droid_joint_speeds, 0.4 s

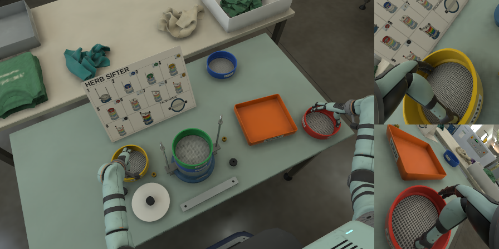R joints 24 38 42 65 82 -106 -25, 447 -578 66, -3 4 -100, 94 35 -1, 81, tips 13 -18 99, 18 97 100, 4 98 101. L joints 47 29 -22 54 67 -60 5, 640 246 15, -3 -8 -100, -94 33 0, 81, tips 13 17 99, 18 -96 100, 3 -97 101. Torso joints 255. Base. Camera 195 158 1062, 43 -17 -89, -43 -90 -3

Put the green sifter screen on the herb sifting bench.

[0.00, 0.00, 0.00, 0.00, 0.00, 0.00, 0.00, 0.00, 0.000, 0.000, 0.000, 0.000, 0.000, 0.000, 0.000, 0.000, 0.000, 0.00, 0.13, 0.03, 0.36, 0.06, -0.33, 0.34, 0.00, 0.000, -0.029, 0.012, -0.003, 0.015, 0.007, 0.000, 0.011, 0.004, 0.000, 0.000, 0.000, 0.000]
